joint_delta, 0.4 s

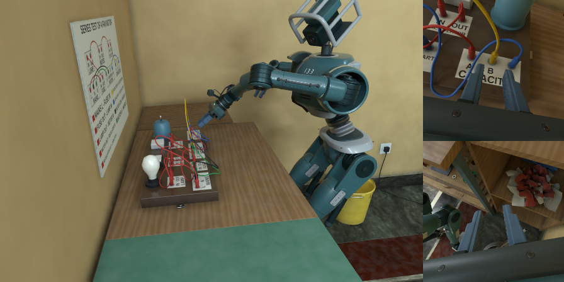R joints 101 142 -99 112 122 -74 -72, 189 -517 82, 57 41 -71, 59 -81 1, 28. L joints 104 -4 -116 86 52 -69 106, 566 -81 89, 78 0 -63, 0 -100 1, 28. Torso joints 321. Base. Camera 646 1357 595, -8 -92 -38, -99 11 -5

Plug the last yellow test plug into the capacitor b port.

R500500499500499501500500 L577516558662549393570520
